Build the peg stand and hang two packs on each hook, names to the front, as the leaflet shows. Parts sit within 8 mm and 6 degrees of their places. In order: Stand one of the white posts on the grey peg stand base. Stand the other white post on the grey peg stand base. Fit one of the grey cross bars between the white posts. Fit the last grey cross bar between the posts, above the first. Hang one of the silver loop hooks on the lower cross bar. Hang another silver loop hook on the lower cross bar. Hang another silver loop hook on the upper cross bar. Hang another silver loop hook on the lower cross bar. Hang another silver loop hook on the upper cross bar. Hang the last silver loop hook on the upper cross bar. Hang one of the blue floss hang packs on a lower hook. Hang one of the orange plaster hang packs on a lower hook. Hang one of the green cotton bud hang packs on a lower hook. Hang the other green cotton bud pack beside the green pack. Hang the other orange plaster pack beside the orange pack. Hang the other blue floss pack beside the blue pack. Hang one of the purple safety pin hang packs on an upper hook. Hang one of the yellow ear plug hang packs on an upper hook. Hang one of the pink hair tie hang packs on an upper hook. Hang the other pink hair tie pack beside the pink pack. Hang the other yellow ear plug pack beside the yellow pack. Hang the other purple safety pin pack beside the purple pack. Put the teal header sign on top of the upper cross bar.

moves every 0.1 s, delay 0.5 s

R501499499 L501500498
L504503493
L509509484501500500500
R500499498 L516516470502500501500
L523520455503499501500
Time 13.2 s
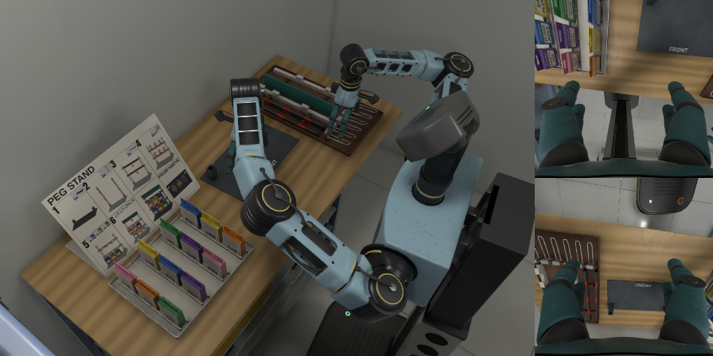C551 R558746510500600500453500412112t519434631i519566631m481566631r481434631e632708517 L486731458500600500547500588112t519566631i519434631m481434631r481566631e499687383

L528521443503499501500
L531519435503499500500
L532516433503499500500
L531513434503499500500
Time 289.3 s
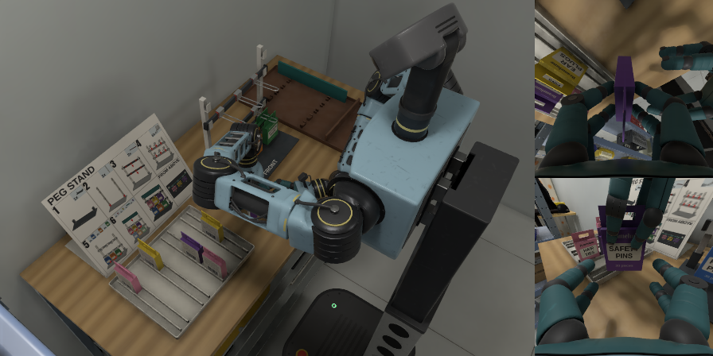C551 R502782455405521477477500597075t519454631i519546631m481546631r481454631e586716511 L487772452506597475597500524017t519517630i519484631m481483631r481516631e472685398

R479498496499498501500
R471498494t500498500
R470498493
R473498493
R477498494500500500500
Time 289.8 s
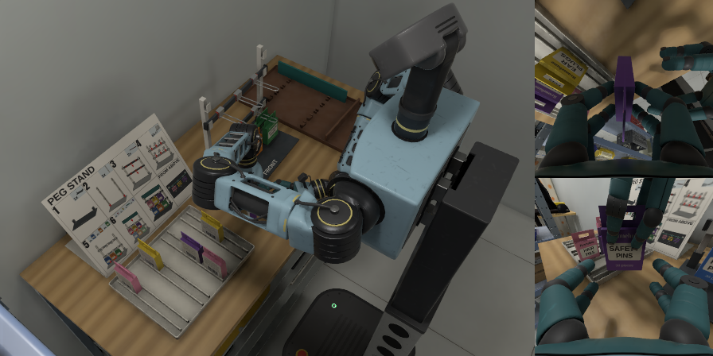C551 R502782455405521477477500597075t519454631i519546631m481546631r481454631e586716511 L487773452506597475597500524017t519517630i519484631m481483631r481516631e472685398

R485498495
R492499497
hold
hold
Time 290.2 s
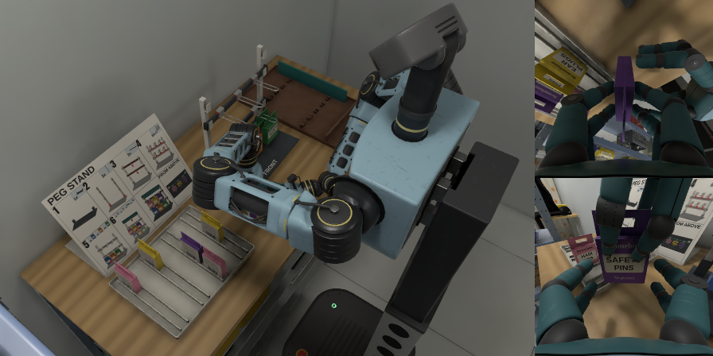C551 R492782453405520475475501597079t519452631i519547631m481548631r481453631e580717508 L487773452506597475597500524017t519517630i519484631m481483631r481516631e472685398

hold
Rt500505500i500496500m500495500r500504500
hold
hold
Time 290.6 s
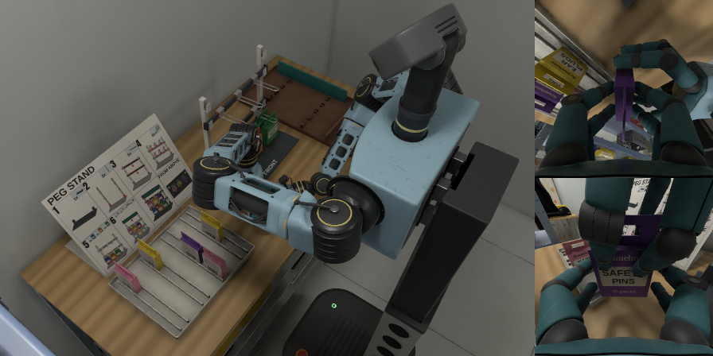C551 R488782452405520475475501597079t519452631i519547631m481548631r481453631e577718506 L487773452506597475597500524017t519517630i519484631m481483631r481516631e472685398

Rt500505500i500496500m500495500r500504500
Rt500505500i500496500m500495500r500504500
Rt500500499i500496500m500495500r500504500
Rt500499500i500496500m500501500r500504500
Rt500503500m500496500
Rt500508500i500492499m500491499r500509499
Ri500490499m500488499r500511499
Ri500490499
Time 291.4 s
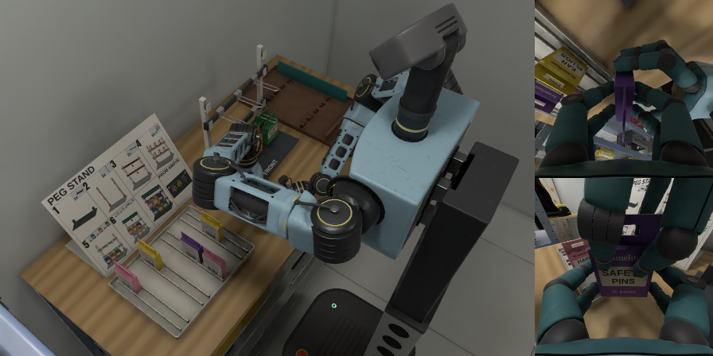C551 R488782452405520475475501597068t519457631i519542631m481542631r481458631e577718506 L487773452506597475597500524017t519517630i519484631m481483631r481516631e472685398

Rt500507500
hold
hold
Lt500498500i500504499m500505499r500495499
Lt500499500i500499500m500501500r500501500
Lt500502500i500498500m500498500r500502500
Lt500504500i500496500m500496500r500504500
Lt500506500i500494500m500494500r500507500
Lt500506500i500494500m500494500
Lt500503500m500496500
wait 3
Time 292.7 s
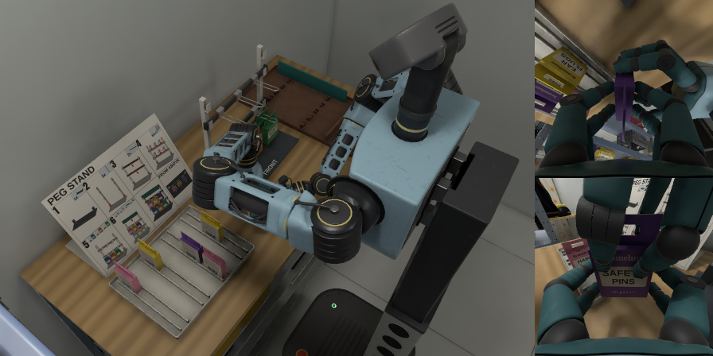C551 R488782452405520475475501597065t519460631i519541631m481541631r481459631e577718506 L487773452506597475597500524023t519520631i519481631m481480631r481519631e472685398

L501493499
L501480499e497486499
L500463499
L498447498
R504497504501502500500e501496504 L486446495502495501500
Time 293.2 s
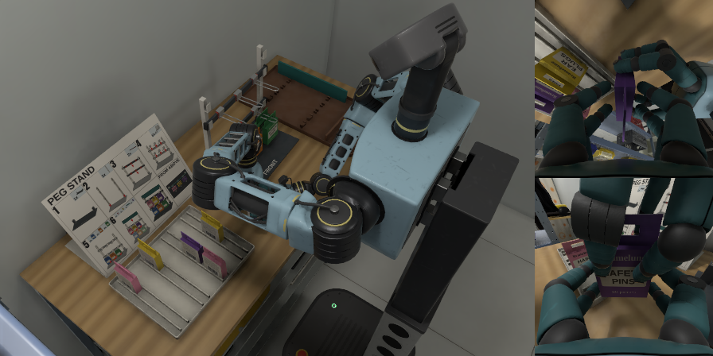C551 R488782452405520475475501597065t519460631i519541631m481541631r481459631e577718506 L487773452506597475597500524033t519524631i519476631m481475631r481525631e472685398

R510494514503505499500e508493509 L465458491506488503500
R518488530506510498500e519487517 L449484487509478505500
R524481544508514498500e530482523 L441513484510470507500
R528476556509518497500e537478525 L444536483511465507500
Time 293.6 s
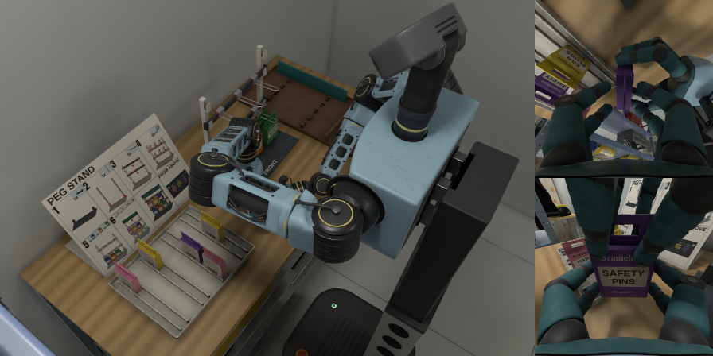C551 R488782452405520475475501597065t519460631i519541631m481541631r481459631e577718506 L487765452506597475597500524033t519524631i519475631m481475631r481525631e471681397

R530473562509520498500e540476523 L452550483511463508500
R531473565508522498500e540476519 L463552485510465507500
R532473566506523499500e539476516 L476546488508472506500
R530474567503524500500e537477512 L486533491506481504500
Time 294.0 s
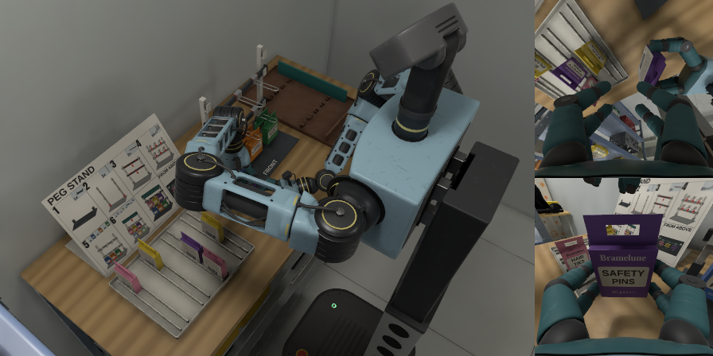C551 R492779460404523485484496599065t519460631i519541631m481541631r481459631e582714511 L473755449506599485590501543033t519524631i519475631m481475631r481525631e465673386

R528475568501524501500e535477510 L494519495
R525476570499523503500e532478507 L498508497502495501500
R523477571497523504500e529479505
R519478572495522506500e525480504
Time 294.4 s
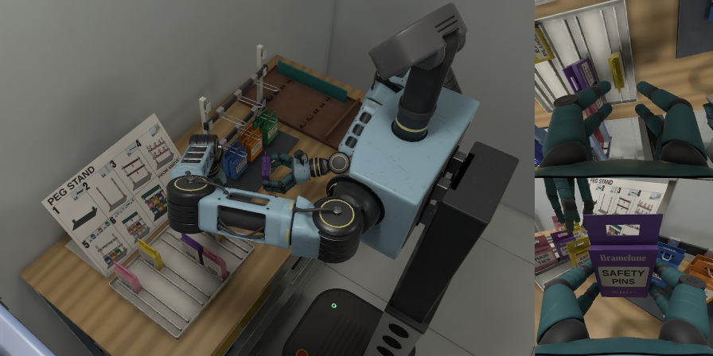C551 R501771479404526506503488599065t519460631i519541631m481541631r481460631e593708517 L460769445502600496569501572033t519524631i519475631m481475631r481525631e463678379

R514479572493520507500e519481503
R509482565494517507500e514485502
R504486553495513506500
R502491536497509504500
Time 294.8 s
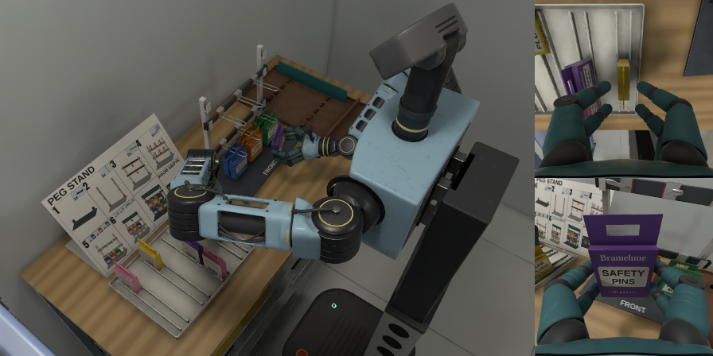C551 R510763502408525531529488595065t519460631i519541631m481541631r481460631e605700521 L457776444500600500559500581033t519524631i519475631m481475631r481525631e463682377

R500495519
hold
hold
hold
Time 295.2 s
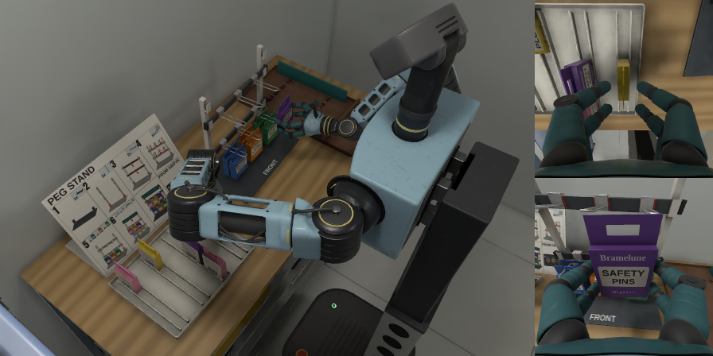C551 R514757526415522549549497587065t519460631i519541631m481541631r481460631e612694522 L457776444500600500559500581033t519524631i519475631m481475631r481525631e463682377

R496498503500499501500 L500509499
R491498507501498502500 L500520498
R487497510 L500528498
R485498510501498501500 L500530498
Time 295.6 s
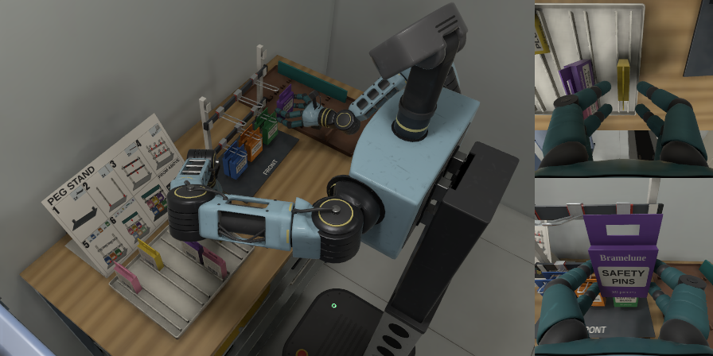C551 R514755533418521553554500584065t519460631i519541631m481541631r481460631e614692522 L457776444500600500559500581033t519524631i519475631m481475631r481525631e463682377

R486500509 L501529499
R486501508 L501526499
R484502511 L501518499501500501500
R481502513
R478502515
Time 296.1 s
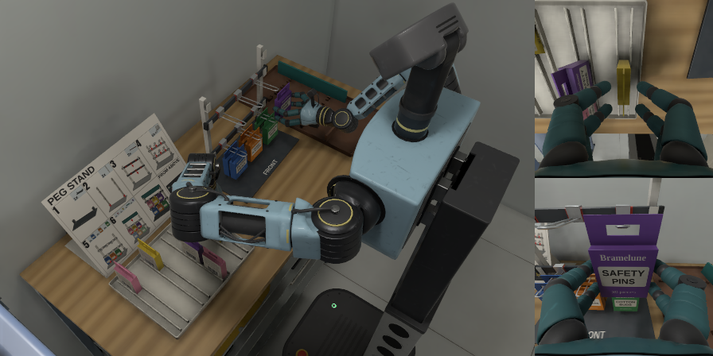C551 R511755536417519552553501585065t519460631i519541631m481541631r481460631e612693522 L457782443500600500559500581033t519524631i519475631m481475631r481525631e464687379

R476502516
R477502516e478504501
R479501514
R486500509
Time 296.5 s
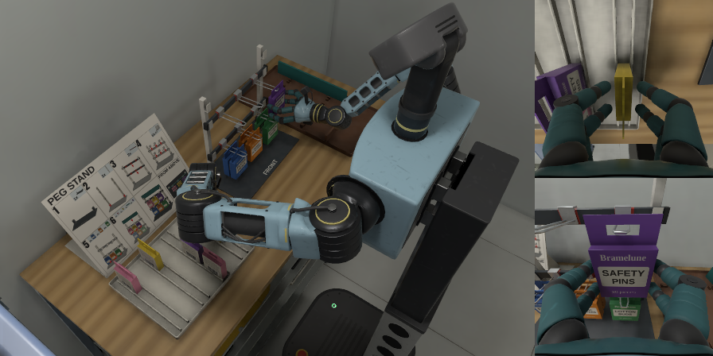C551 R507756539416519551552501585065t519460631i519541631m481541631r481460631e609694522 L457790444500600500559500581033t519524631i519475631m481475631r481525631e466691381

hold
hold
hold
hold
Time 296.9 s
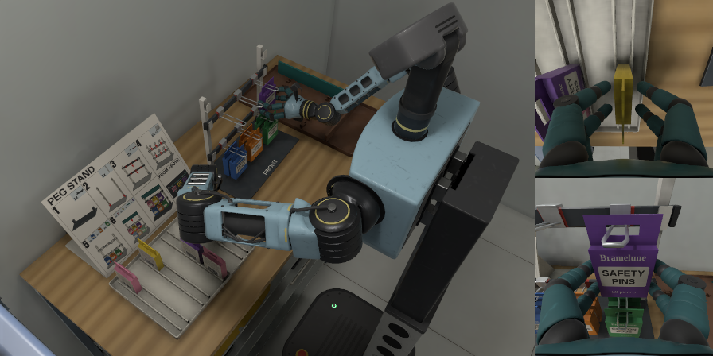C551 R498757545416519551552501586065t519460631i519541631m481541631r481460631e601696523 L457791444500600500559500581033t519524631i519475631m481475631r481525631e466691381

Rt500503500i500495500m500495500r500505500 Lt500496500i500505500m500505500r500494499
Rt500501500i500501500m500501500r500501500
Rt500498500i500502500m500502500r500498500 Lt500496500m500505500r500494500
Rt500496500i500504500m500504500r500496500 Lt500496500i500505500m500505500r500495500
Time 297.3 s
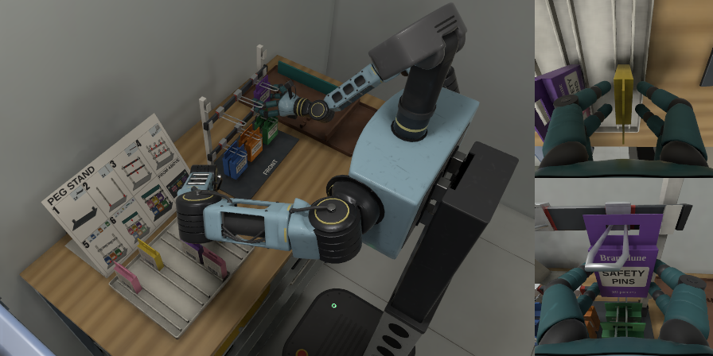C551 R495757547416519551552501585065t519460631i519541631m481541631r481460631e600696523 L457791444500600500559500581033t519524631i519475631m481475631r481525631e466691381

Rt500495500i500504500m500504500r500495500 Lt500496500i500505500m500505500r500496500
Ri500503500m500503500 Lt500496500i500505500m500505500r500495500
Lt500501500i500501500m500501500r500499500
Lt500498499i500505498m500506498r500494498
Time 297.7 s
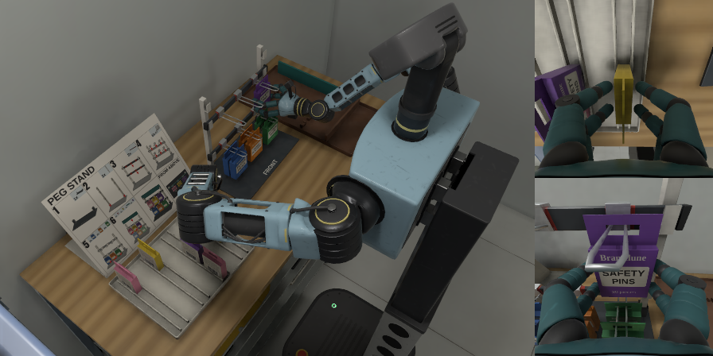C551 R495757547416519551552501585066t519459631i519541631m481541631r481459631e600696523 L457791444500600500559500581027t519522631i519478631m481478631r481521631e466691381

Lt500494498i500510496m500511496r500489496
Lr500490496
hold
Li500508497
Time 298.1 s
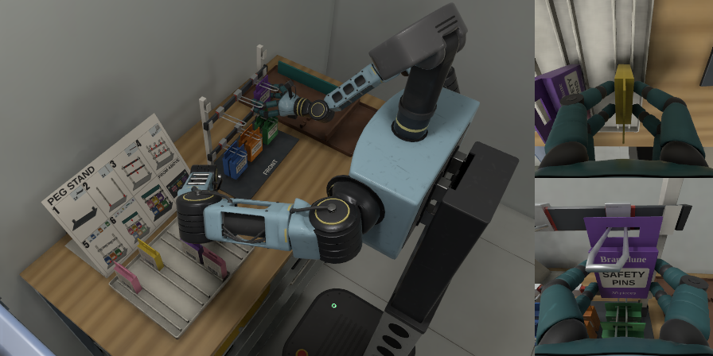C551 R496757547416519551552501585074t519455631i519545631m481545631r481455631e600696523 L457791444500600500559500581020t519518631i519482631m481482632r481518631e466691381

R506499495
R517499488
R527500475501500501500
R533501460502499501500
R529504445504498503500
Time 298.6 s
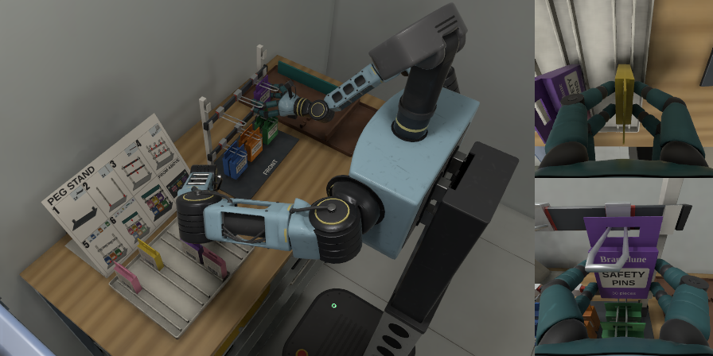C551 R495757547416519551552501585075t519454631i519546631m481546631r481454631e600696523 L457791444500600500559500581018t519517630i519484631m481483631r481517631e466691381

R521508431506495504500e500515494
R511513422507492505500e488522493 L500494499
R503517418507488504500e481526491 L500484499
R496520417505484503500e478528489 L500469499
